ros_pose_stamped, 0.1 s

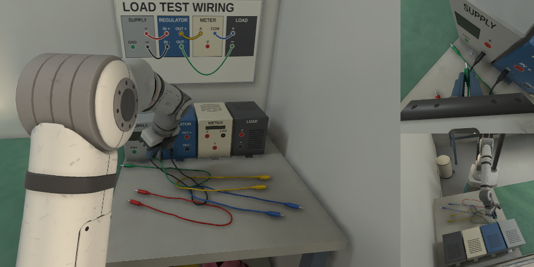R 633 201 73, 17 47 -87, 94 -34 0, 10. Base. Camera 54 -167 480, 84 30 -45, 34 -94 1
pose: {position: {x: 0.6333, y: 0.2006, z: 0.0732}, orientation: {x: -0.790, y: -0.557, z: -0.209, w: 0.149}}
gripper: {position: 0.0101}
base: {forward: 0.0000, left: 0.0000, turn_left: 0.000}

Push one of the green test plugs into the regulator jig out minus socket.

pose: {position: {x: 0.6586, y: 0.1574, z: 0.0729}, orientation: {x: -0.875, y: -0.411, z: -0.232, w: 0.110}}
gripper: {position: 0.0004}
base: {forward: -0.0001, left: 0.0000, turn_left: 0.000}
